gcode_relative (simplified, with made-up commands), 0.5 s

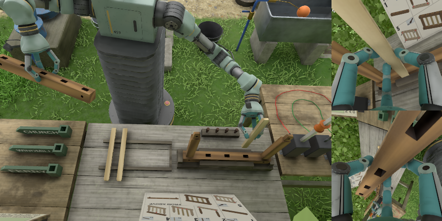R 462 -207 1171, 46 20 -87, -89 19 -42, 44, tips 0 -36 147, 23 14 145, -22 14 145. L 464 649 967, 95 12 -28, 12 -99 -1, 29, tips 0 25 147, 19 -11 145, -19 -11 146. Base. Camera 930 322 1849, -51 -7 -86, -18 98 3

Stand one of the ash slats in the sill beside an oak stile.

T1 G91 G1 X0.3 Y0.1 Z-0.1 A0.0 B0.0 C0.0 S28.9
T2 G91 G1 X26.3 Y13.4 Z-10.3 A-0.3 B-0.2 C0.1 S14.5
